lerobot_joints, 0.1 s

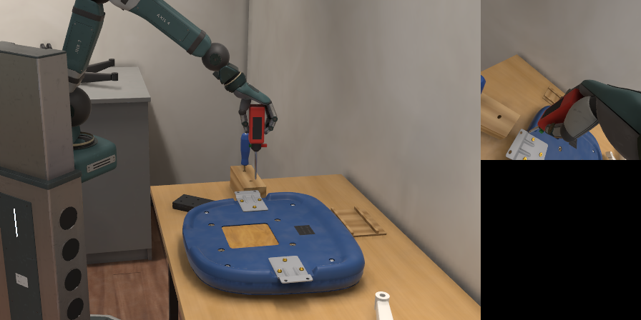R joints 58 10 117 14 -4, 348 -431 264, -2 -5 -100, 59 -81 3, 35, tips 18 21 124, 21 71 125, 4 71 125. Torso joints 560. Base. Camera -1139 -1267 787, 81 48 -34, 52 -85 3
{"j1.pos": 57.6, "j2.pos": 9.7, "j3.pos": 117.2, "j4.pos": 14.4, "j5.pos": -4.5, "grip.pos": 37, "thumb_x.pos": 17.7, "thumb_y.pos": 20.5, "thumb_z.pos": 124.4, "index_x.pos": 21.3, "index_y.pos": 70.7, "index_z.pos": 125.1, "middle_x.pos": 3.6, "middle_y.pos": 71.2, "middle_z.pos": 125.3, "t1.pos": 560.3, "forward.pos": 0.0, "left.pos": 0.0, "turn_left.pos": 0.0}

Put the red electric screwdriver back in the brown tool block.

{"j1.pos": 52.3, "j2.pos": 9.4, "j3.pos": 118.3, "j4.pos": 13.7, "j5.pos": 3.5, "grip.pos": 21, "thumb_x.pos": 18.4, "thumb_y.pos": 58.5, "thumb_z.pos": 110.4, "index_x.pos": 20.1, "index_y.pos": 45.4, "index_z.pos": 116.2, "middle_x.pos": 3.9, "middle_y.pos": 58.9, "middle_z.pos": 120.7, "t1.pos": 560.3, "forward.pos": 0.0, "left.pos": 0.0, "turn_left.pos": 0.0}
